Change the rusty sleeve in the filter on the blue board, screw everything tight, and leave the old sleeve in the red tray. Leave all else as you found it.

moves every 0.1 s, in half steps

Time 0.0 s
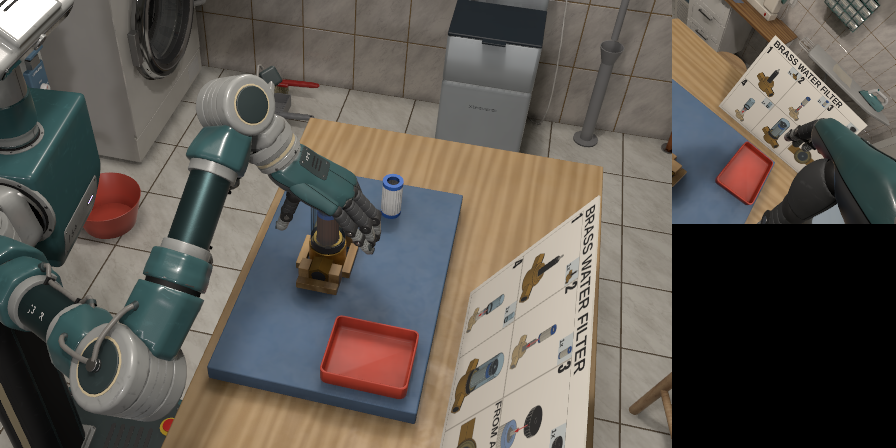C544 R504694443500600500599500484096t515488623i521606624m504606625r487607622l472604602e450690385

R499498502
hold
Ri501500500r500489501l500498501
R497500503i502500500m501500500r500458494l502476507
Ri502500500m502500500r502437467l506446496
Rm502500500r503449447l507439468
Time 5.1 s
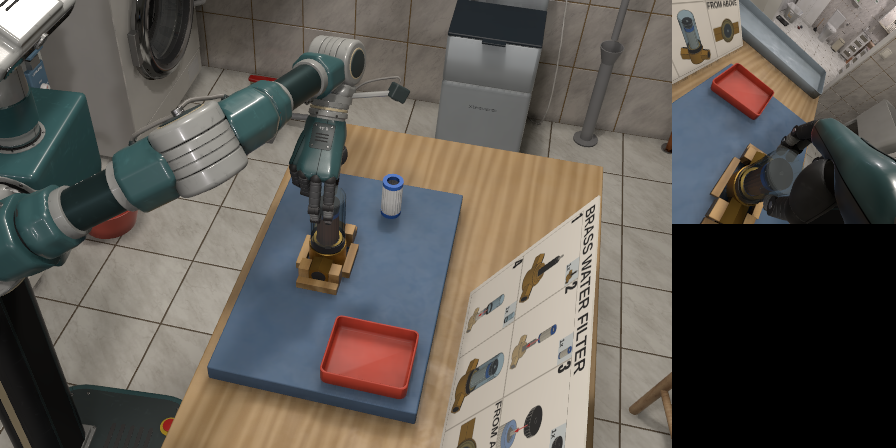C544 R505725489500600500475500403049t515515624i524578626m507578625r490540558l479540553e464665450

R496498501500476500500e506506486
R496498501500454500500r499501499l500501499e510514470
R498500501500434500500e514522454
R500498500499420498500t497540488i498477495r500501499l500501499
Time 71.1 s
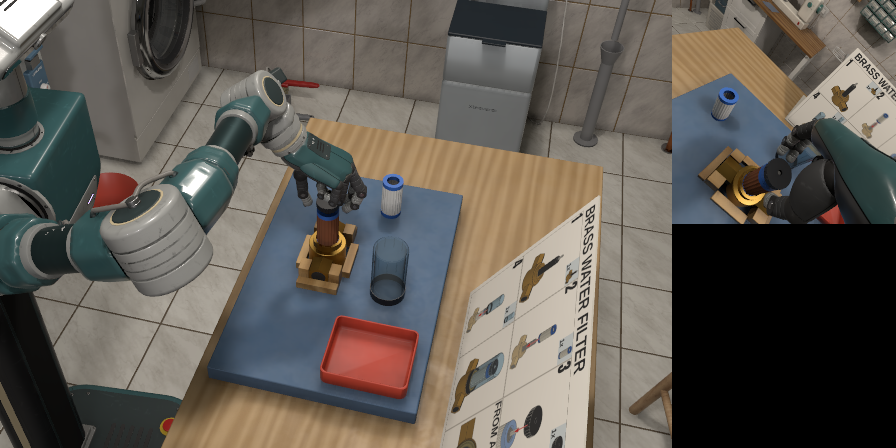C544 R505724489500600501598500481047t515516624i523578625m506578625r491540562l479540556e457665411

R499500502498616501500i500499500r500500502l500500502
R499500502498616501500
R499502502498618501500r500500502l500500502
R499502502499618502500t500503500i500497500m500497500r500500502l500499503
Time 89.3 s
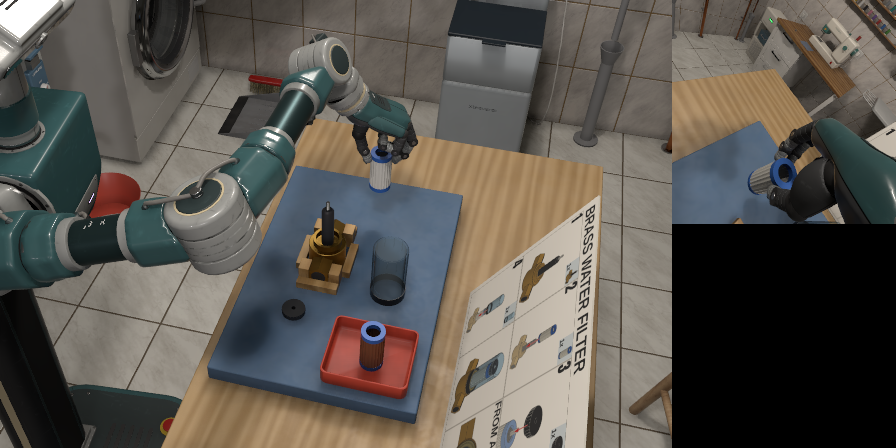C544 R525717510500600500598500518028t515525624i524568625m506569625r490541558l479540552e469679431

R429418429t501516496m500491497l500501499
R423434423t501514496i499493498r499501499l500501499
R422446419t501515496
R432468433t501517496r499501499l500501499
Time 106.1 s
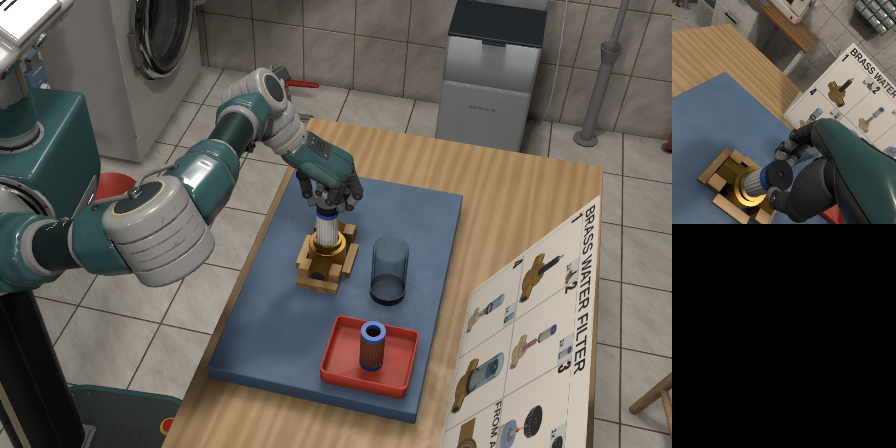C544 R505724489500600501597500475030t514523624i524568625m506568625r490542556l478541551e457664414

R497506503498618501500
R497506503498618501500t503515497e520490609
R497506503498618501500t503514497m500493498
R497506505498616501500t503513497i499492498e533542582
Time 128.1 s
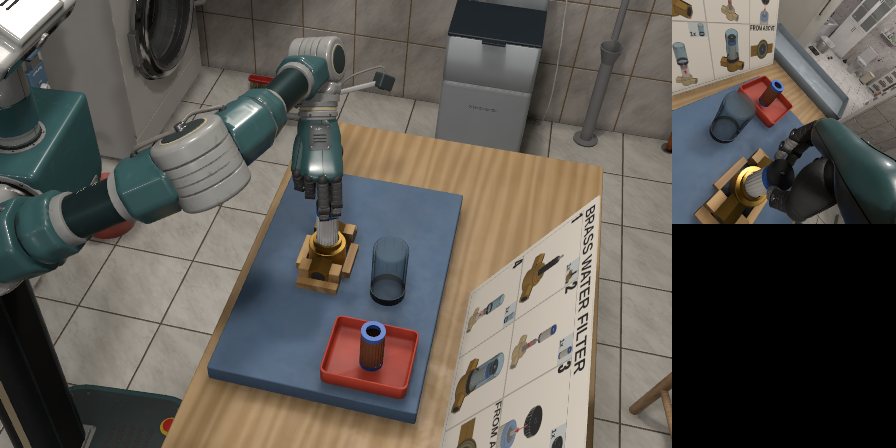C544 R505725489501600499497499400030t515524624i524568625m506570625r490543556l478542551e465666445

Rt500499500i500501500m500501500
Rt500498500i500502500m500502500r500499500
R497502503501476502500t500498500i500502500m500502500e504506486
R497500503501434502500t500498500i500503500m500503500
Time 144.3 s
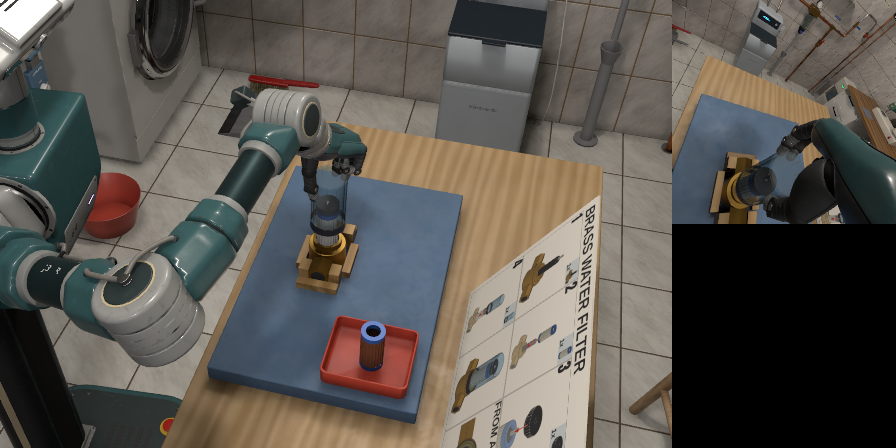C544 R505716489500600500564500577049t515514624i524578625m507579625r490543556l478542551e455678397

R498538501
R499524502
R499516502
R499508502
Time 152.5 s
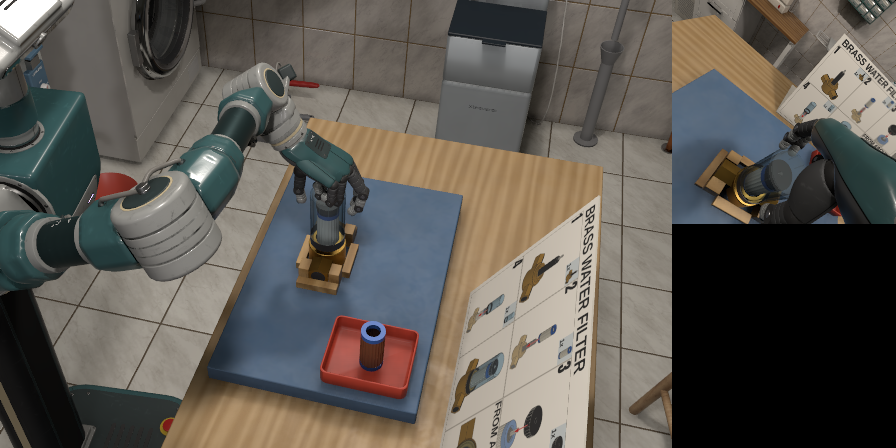C544 R505724489500600499599500486068t515505624i524588625m507588625r490541564l478539559e459666413

R498498501502390499500r500500502
R500498500502392499500t500505500i500494500m500495500r500499502
R501500502502398499500t500511500
R501500502502412501500i500494500m500495500
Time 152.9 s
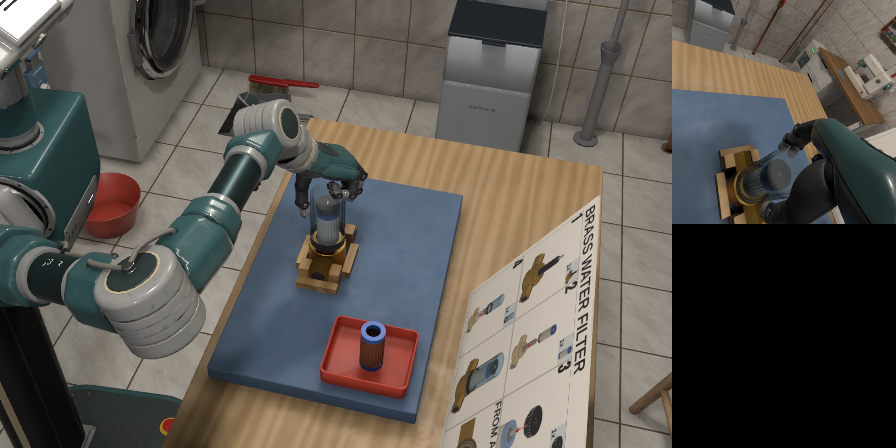C544 R504724489501600499580500560059t515510624i524584625m507584625r490540566l479539559e456677398

R501500502502448501500t500504500i500495500m500495500
R501500502t500498500i500495500m500495500
R499500502500498500500t500508499r500500499
R499500502t501525496i499490499m499491498r500500497l500500498
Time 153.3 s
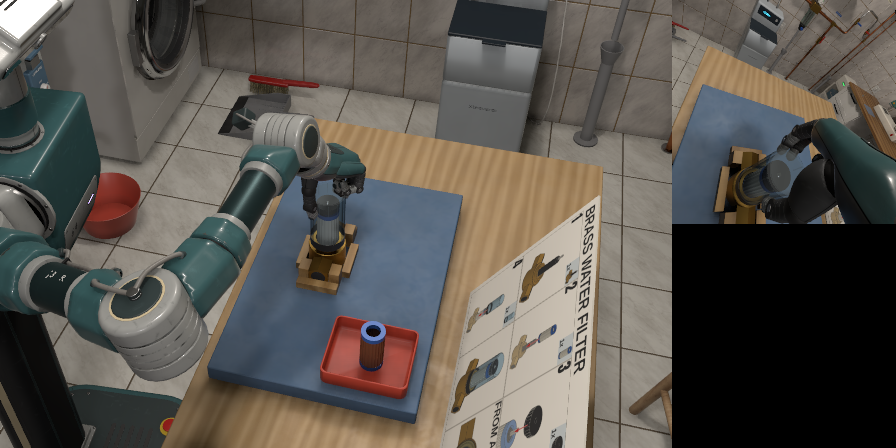C544 R505724489500600500564500577052t516512624i524580625m507580625r490540566l479539559e456682396

Rt502538490i498484498m499485496
R499500502501508502500t502532492i498486498m499486496r500500497l501500497
R499502504501542502500t501529493i499485497r500500497
R499502504498576501500t501522496i499488499m500489498r500500497l501501498
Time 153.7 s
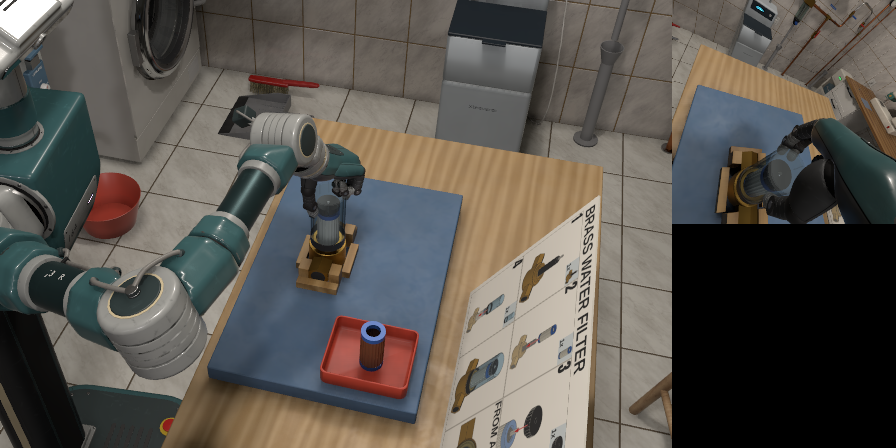C544 R505724489499600500573500569049t516516624i524579625m506580625r490540562l479539556e456680396

R497502503498598501500t500517497i499491499m501491498r500500497l500500498
R499504502498608501500t501513498i499494499m500494499r500500497l500500498
R499504502500612500500t501509499i499495499m500495499l500500498
R499504502498612501500t501508500i499496500m500496500r500501498l500501498
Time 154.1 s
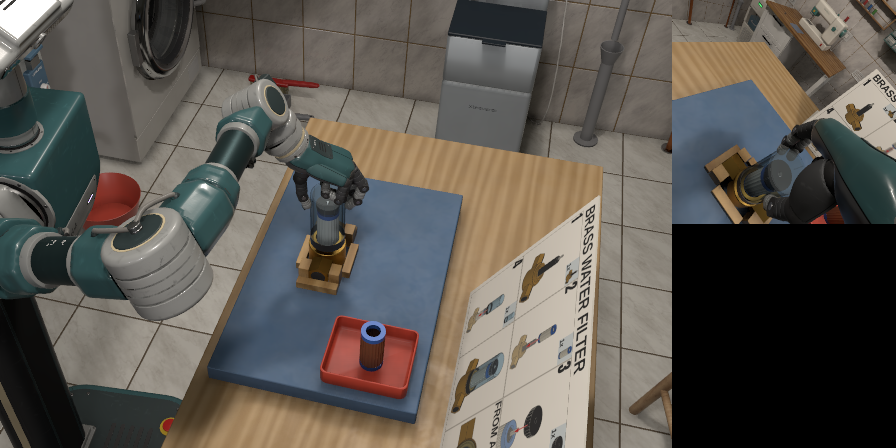C544 R505724489500600500600500502050t515514624i524579625m506580625r490540559l479540554e458668409

R499506502498612501500t501510499e521464604
R497506503498612501500t501515498i499494500m500494499r500501499l500501499
R496506501499612502500t502518497i499492499m500492498r500501499l500501499
R498506501499612502500e514498598
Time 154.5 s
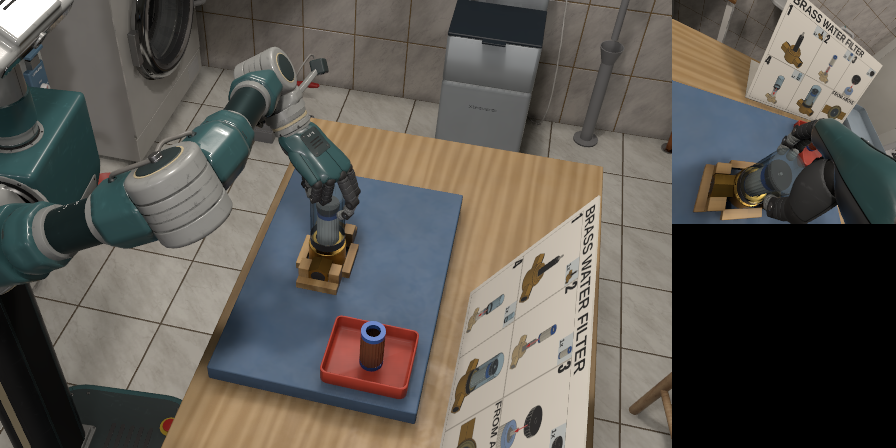C544 R505724489501600500571500429050t515515624i524579625m506580625r490541558l478541552e462663429

R496506501501612502500r500501499l500501499e524530582
R497506503501612502500t502517498r499501499e523538570
R496506501501612504500e507512573
R496506501499608502500t502514498i499494499m500494499r500501499e489486576
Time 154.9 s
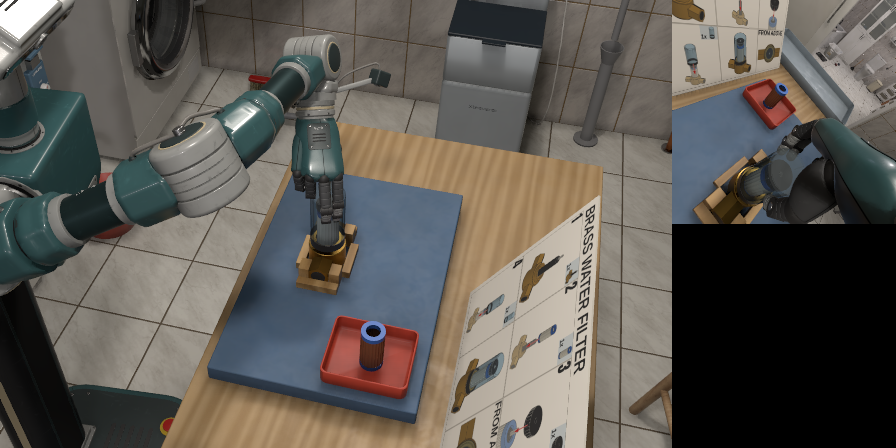C544 R505724489500600500498500400050t515514624i524579625m507580625r490542556l478542551e465666445

R497504503501576502500t501506500i500498500m500498500e489488553
R497504503502536501500t499500500i500501500m500501500r501500500
R496504501502508501500t500499500i500501500m500501500r500499501
R496502501501496502500t500498500i500502500m500501500
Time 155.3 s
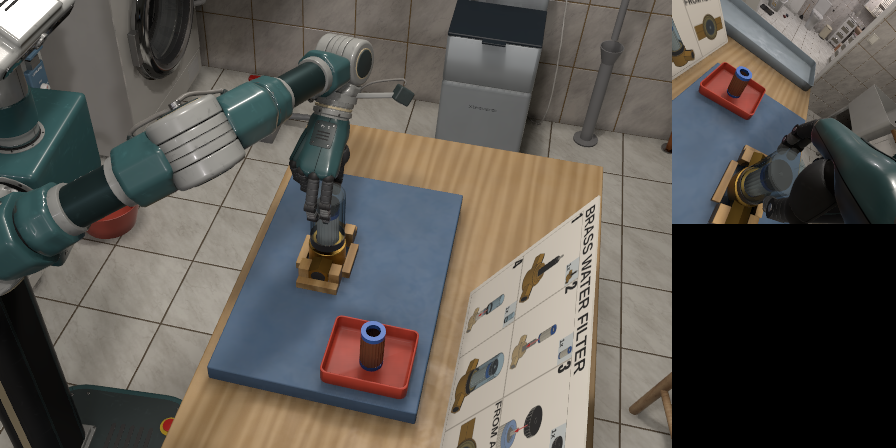C544 R505725489500600499464500407053t515513624i524580625m507581625r491542556l478542551e463664452

R494502502501462502500t500498500i500502500m500502500e508508479
R496500501501420502500t500495500i500504500m500504500l500500501e514518448
R498498501502396499500t500493500i500506500m500507500r500500503l500498503e514520429
R498496501502390499500t500495500m500505500r500499504l501497505e495488433
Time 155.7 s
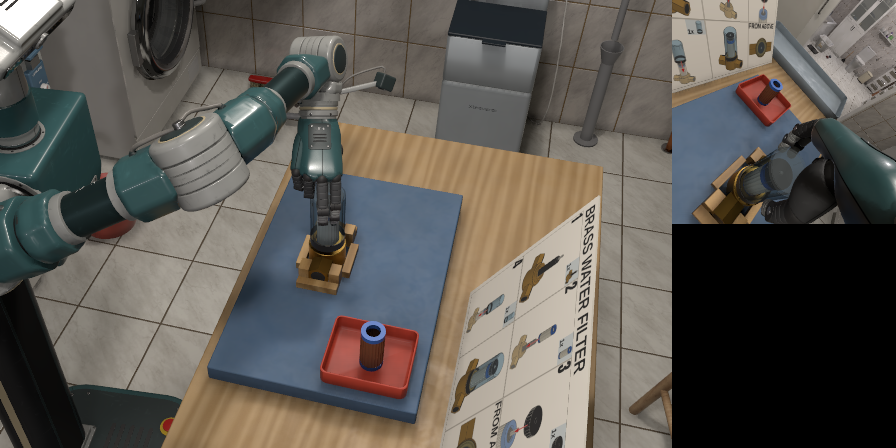C544 R505725489499600500511500401062t515508624i524585625m507585625r490541558l478542552e465667443

R499498502500390500500l500499503e478466433
R496498501499390498500r500499505l500500502
R496500501500388500500i500501500r500500504l500500502
R498498501500388500500r500500504e488522395
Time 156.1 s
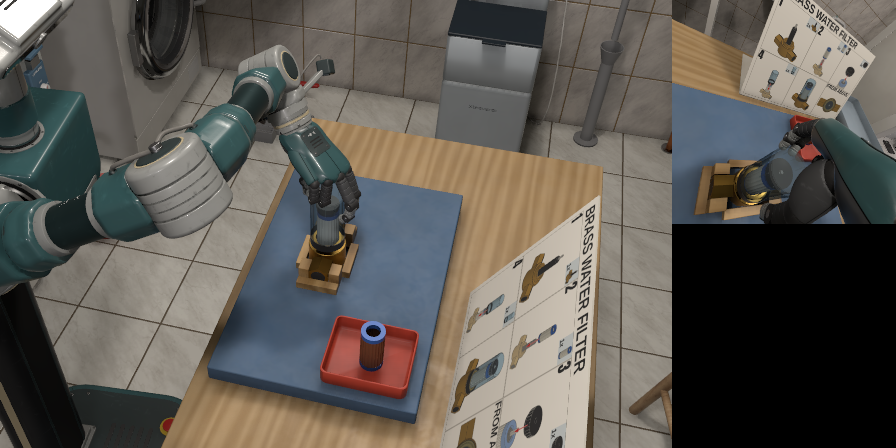C544 R505725489500600499579500439067t515505624i524588625m507588625r490540564l478540556e461662427

R500498500502390499500
R500500500502390499500l500500502
R498500501502390499500r500500501
R498498501500390500500t500502500i500497500m500498500l501500502
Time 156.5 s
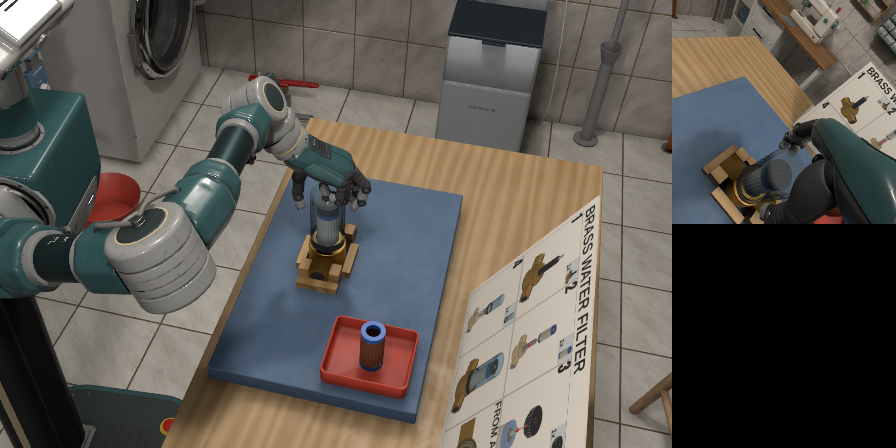C544 R505725489500600499599500514068t515505624i524588625m507588625r490540566l478540559e457670406

R499498502500396500500t500508500i500494500m500493500
R501500502502400501500t500510500i500494500
R501500502504424501500t500505500i500494500
R502500501504462501500t500504500i500495500m500499500
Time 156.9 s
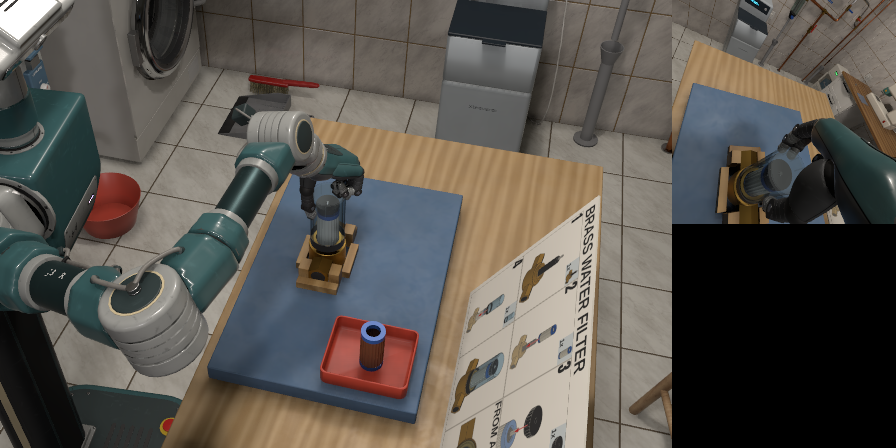C544 R505725489500600499567500574054t515513624i524582625m507582625r490540566l479540560e456682396

Rt500506500m500497500
R499500502500500500500t501522496i499491499m499490498r500500497l500500498
Rt502536491i498484498m499483496
R499500502t502536490i498483497r500500497l500500497
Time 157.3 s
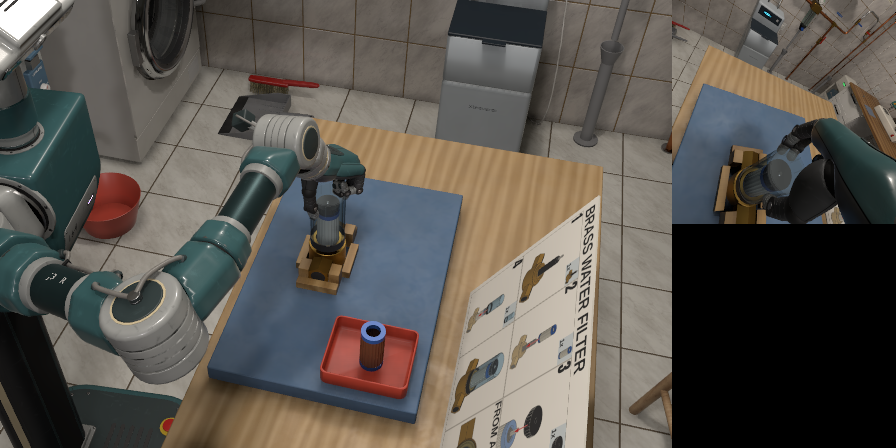C544 R505725489500600500564500577050t516515624i524580625m506580625r490540564l479540558e456683395

R499500504500522500500t501531492r500500497e497480505
R499502504499558502500t501526494i499486498m500487497r500500497l501501498
R497502503499586502500t501520496i499489499m500490498r500500497l501501498
R499502502498602501500t501515498i499492500m500492499r500500497l500501498
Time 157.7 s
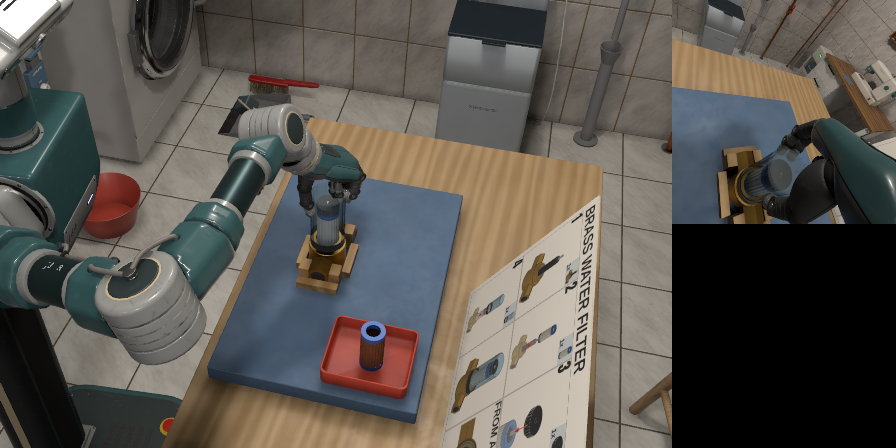C544 R505725489499600500586501550049t515515624i524579625m506580625r491540561l479540555e456676399

R499504502500610500500t501511499i499494500m500494500l500500498
R499504502500612500500t501508499i500496500m500496500r500501497l500500498
R499506502498612501500t501507500l500500498e519456601
R497506503499612502500t501509499r499501499l500501498
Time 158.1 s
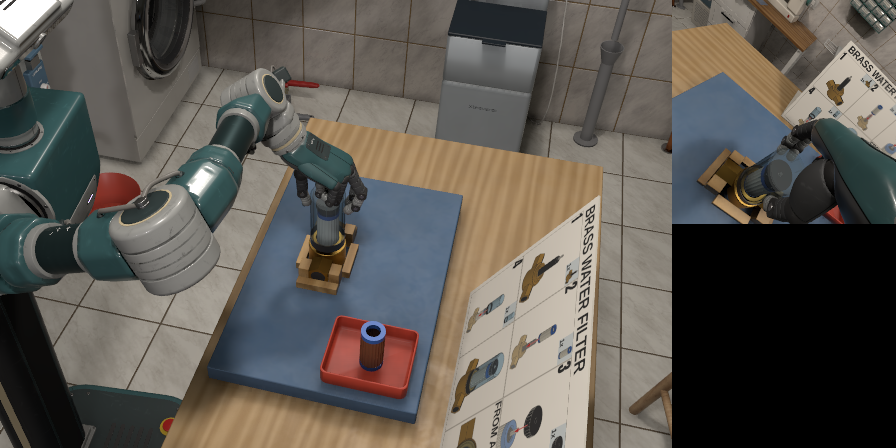C544 R505725489500600501597500474051t514513624i524579626m506580625r491541557l479541553e459665416

R497504503499612502500t501513498i499495499m500494499r499501499
R497506503499612502500t502517498i499493499m500493499r499502499e516490602
R497506503499612502500t502518497i499492499m500492498e520508594
R497504503499612502500t502518498e530544574
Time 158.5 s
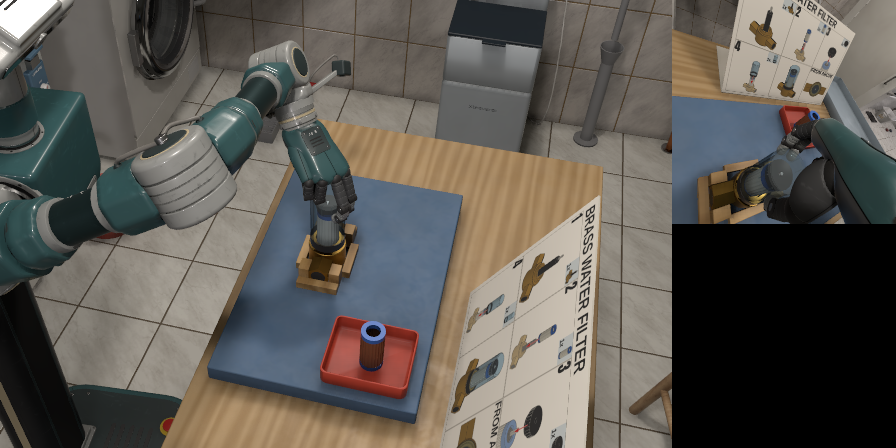C544 R505725489501600500548500412050t514514624i524579625m506580625r490542556l478542551e463663436

R496506501499612502500t502517498e519534570
R496506501501612502500t503516498i499493499m500492499e497498574
R497504503501598502500t502511499i499496500m500495500e487482569
R497504503501560502500t500503500i500499500m500499500
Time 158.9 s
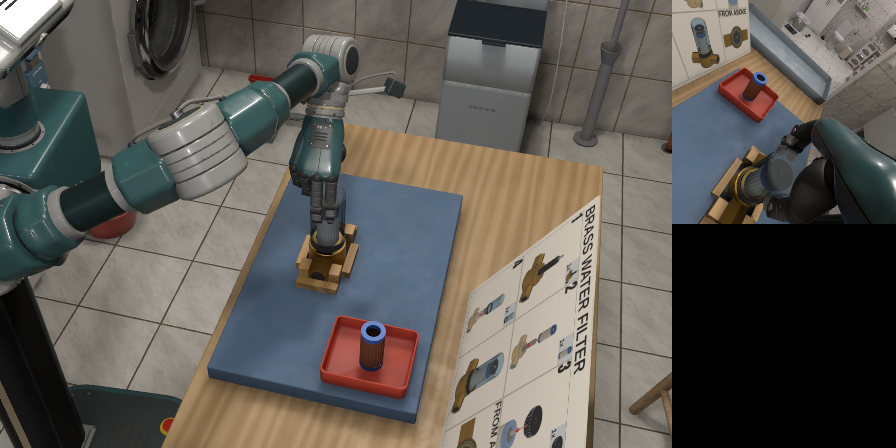C544 R505725489501600499474499403050t515514624i524579625m507580625r490543556l478542551e464665450

Rt499500500i500501500m500501500
R496504501t500499500i500501500m500501500
R496502501502486501500t500498500i500502500m500502500
R496502501502446501500t500498500i500503500m500503500e509510466
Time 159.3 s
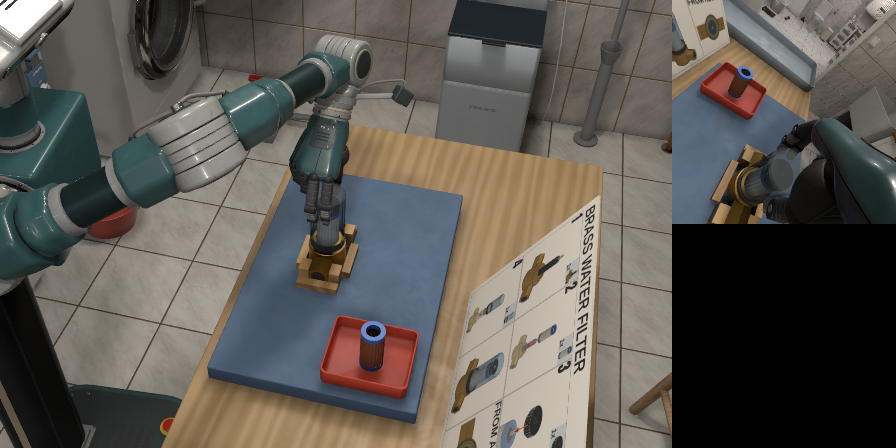C544 R505725489500600499468499405054t514512624i524581625m507582625r490543556l478542551e463664451

R496500501501408502500t500493500i500507500m500507500r500499502l500499502e515522439
R498498501500392500500m500505500r500499504l500498504
R498496501502390499500i499504500r500499503l500499503e486476433
R496496501500390500500m500501500r500499506l501498503
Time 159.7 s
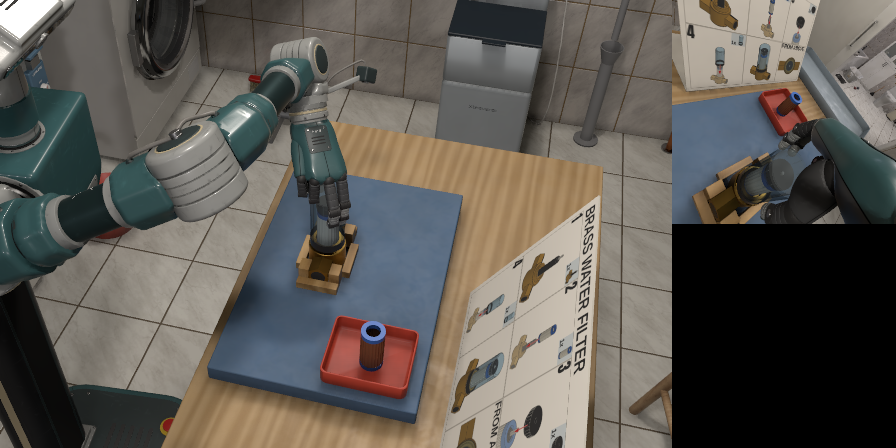C544 R505725489500600500538500407067t514506624i524587625m507587625r490541560l478540555e464664438

R496498501500390500500t501500500l501498503
R498500501500388500500r500499505
R498500501502388499500r500500502
R498500501502390499500r500500502l500500501
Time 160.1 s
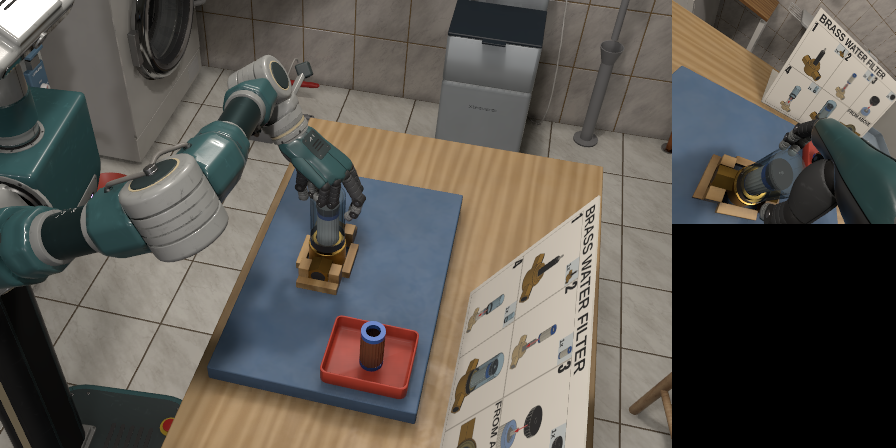C544 R505725489499600499593500463067t515505624i523588625m507588625r490540565l479538558e460664419

R498498501502390499500
R499498502500390500500
R501498502502392499500t500504500i500496500m500496500l501501501
R501500502502400499500t500510500i500491500m500490500
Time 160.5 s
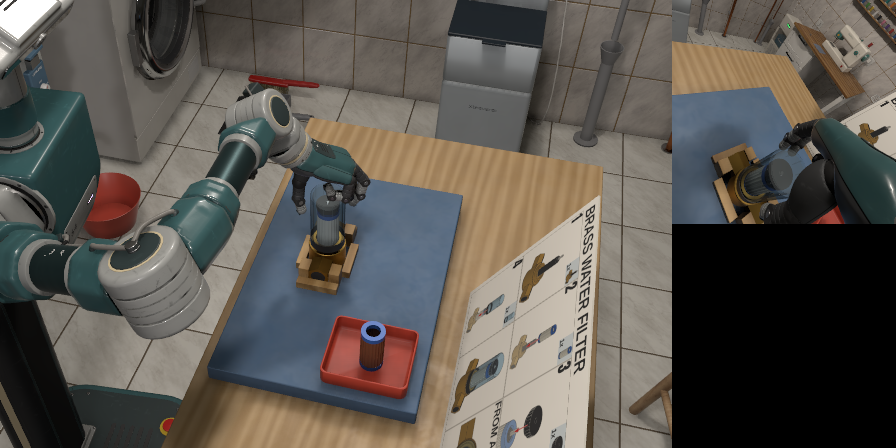C544 R504725489500600499591501541066t515506624i523587625m507587625r490540566l479538559e456674401

R500500500502408499500t500507500i500497500m500497500
R501500502502438499500t500501500i500499500m500499500
R501500502502474501500t500502500i501500500m499500500
Rt500512499i500493500m500493499r500500499
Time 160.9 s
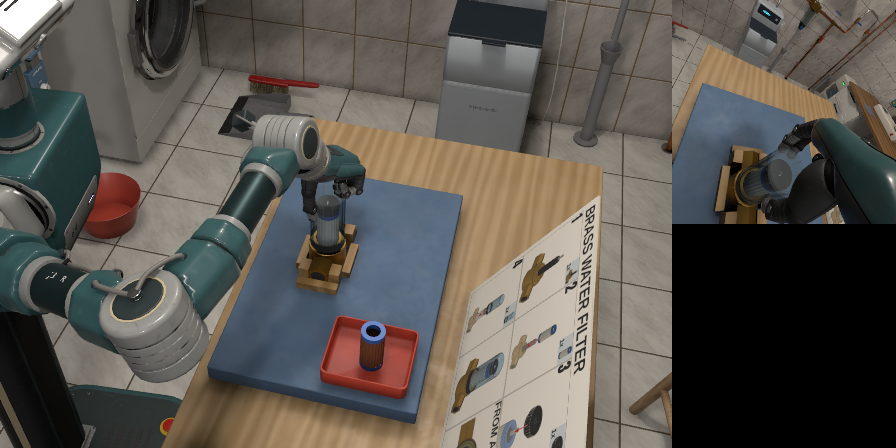C544 R505725489500600500564500577056t515512624i524583625m506583625r490540566l479539559e456683396

R499500502500500500500t502527495i499486498m500486497r500500497l500500498
Rt503539489i498480497m500481495
R499500502500502500500t502534491i498484497m499484496r500500497l501500497
R499500502501532502500t502530493r500500497
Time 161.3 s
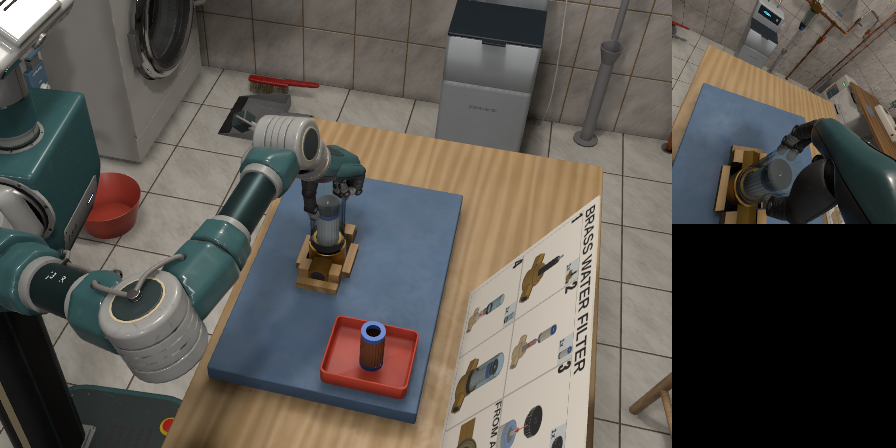C544 R505725489500600500564500577049t516515624i524579625m506579625r490540563l479539557e456683396

R499502502499568502500t501525495i499487498m500487497r500500497l501501497
R497502505498594501500t501518497i499491499m500491498r500500497
R497504503498604501500t500513498i499493499m500493499r500500497l500500498
R499504502500610500500t501510499i499495500m500495500l500500498
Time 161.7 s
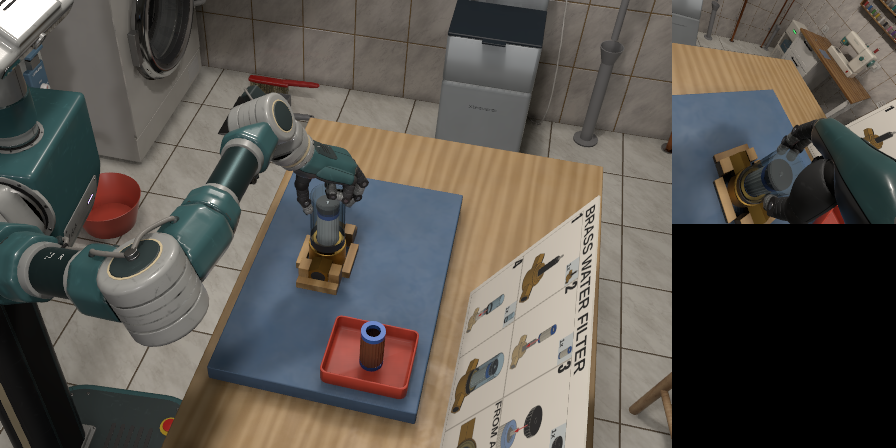C544 R505725489499600500596501527050t515515624i524579625m506580625r490540560l479540554e457672403

R499504502498612501500t501508500i500496500m500496500r500501497e520448594
R499504502498612501500t501509499m500495499l500501499
R497506503498612501500t502513499i499495500m500494499l500501499
R497506503498612501500t502516498i499493500m500492499r500501499
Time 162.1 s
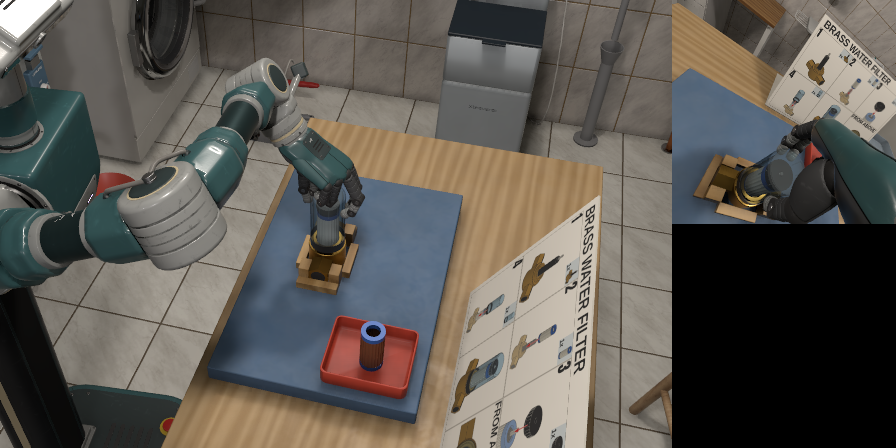C544 R505725489501600500587500450051t514514624i524579625m506580625r490541557l479540552e461664423

R497506503499612502500t503518497i499492499l500501499e514492602
R497506503501612502500r499501499e520518588
R497506503501612502500t502517498i499493499r499501499e527542571
R496506501499612504500t502515498i499493499e515524571
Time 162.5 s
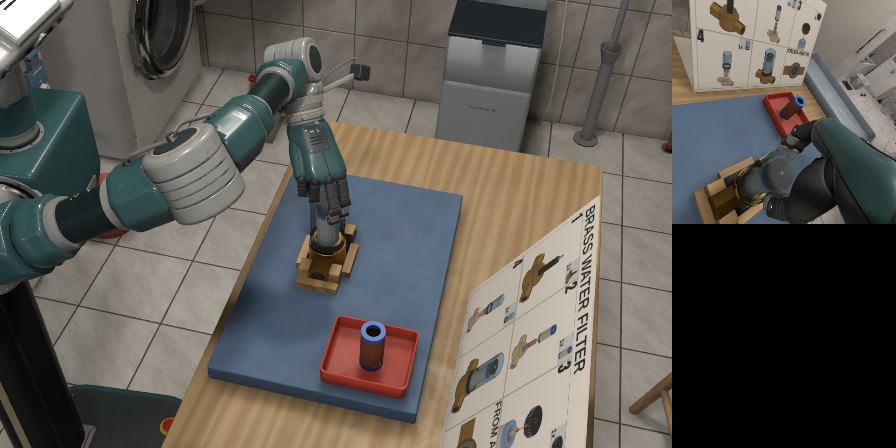C544 R505725489501600500524500403050t515514624i524579625m506580625r490542556l478541551e465667440

R496506501499612504500t502514498r500501499e494492577
R497506503501588502500t501507500i500497500m500497500e487486560
R497504503502548499500t500501500i500501500m500501500r500499500
Rt500499500i500501500m500501500r500499500
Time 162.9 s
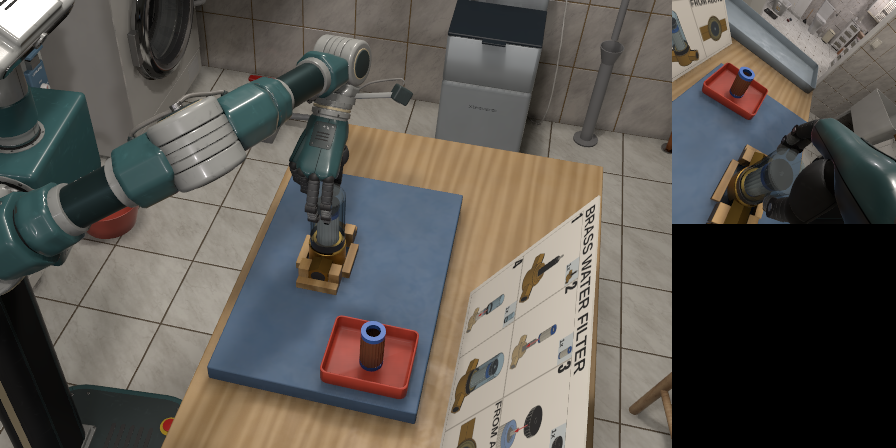C544 R505725489501600499465499406052t515513624i524580625m507580625r490543556l478541551e463665452

Rt500499500i500502500m500502500
R496502501501474502500t500498500i500502500m500502500e504504486
R496500501501432502500t500498500i500503500m500503500e513514459
R496498501501400502500t500493500i500507500m500507500r500499502l500499503e514520435
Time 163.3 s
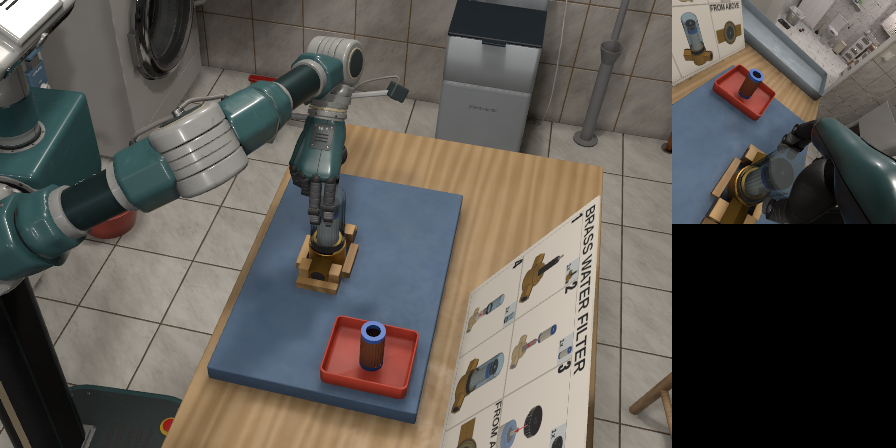C544 R505726489500600499485499401057t515511624i524582625m507583625r490542556l478541551e464666448

R498498501502390499500t500494500m500505500r500499506
R498498501501388498500i499504500r500499505l501498504e475460438
R496496501499390498500l501499504
R496496501498390501500r500500502l500500503
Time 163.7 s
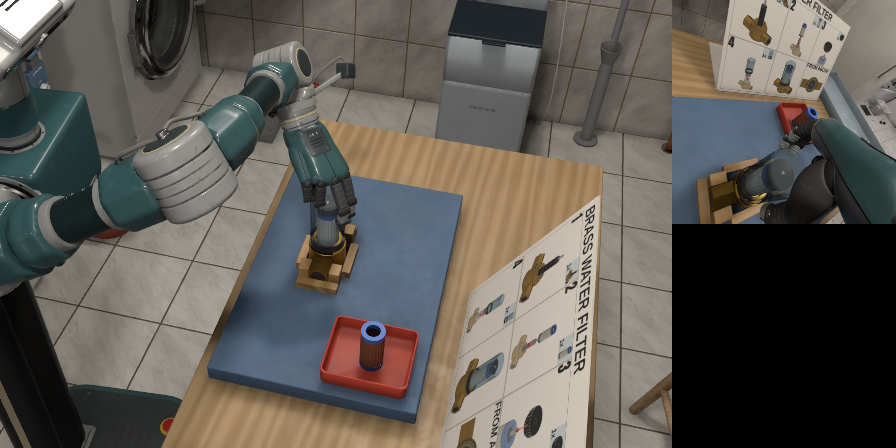C544 R505725489500600500561500420068t515505624i524588625m507588625r490540561l479539555e461661434

R500500500500390500500r500500502l500500503e482502405
R500500500500390500500r500500502
R498498501500390500500r500500502
R498498501502390499500r500500502l501500501
